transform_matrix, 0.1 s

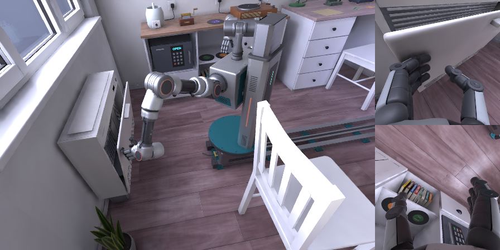R 404 -518 670, 0 0 -100, 0 100 0, 126, tips 0 -75 145, 23 74 147, 0 74 147, -23 74 147. L 307 743 542, 90 15 -40, 17 -99 1, 30, tips 0 25 145, 23 -22 146, 0 -23 147, -23 -23 147. Base. Camera -482 1072 1376, 51 -54 -67, -77 -63 -8
right matrix: -1.000 -0.002 -0.001 0.404 -0.002 1.000 -0.001 -0.518 0.001 -0.001 -1.000 0.670; gripper: 0.126; thumb: 0.000 -0.075 0.145; index: 0.023 0.074 0.147; middle: 0.000 0.074 0.147; ring: -0.023 0.074 0.147
left matrix: 0.397 0.172 0.902 0.307 0.077 -0.985 0.154 0.743 0.915 0.008 -0.404 0.542; gripper: 0.030; thumb: 0.000 0.025 0.145; index: 0.023 -0.022 0.146; middle: 0.000 -0.023 0.147; ring: -0.023 -0.023 0.147
base: 0.000 0.000 0.000

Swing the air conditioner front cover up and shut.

right matrix: -1.000 -0.002 0.000 0.403 -0.002 1.000 -0.001 -0.518 0.000 -0.001 -1.000 0.670
left matrix: 0.398 0.175 0.901 0.324 0.076 -0.984 0.158 0.764 0.914 0.006 -0.405 0.546; index: 0.023 -0.029 0.148
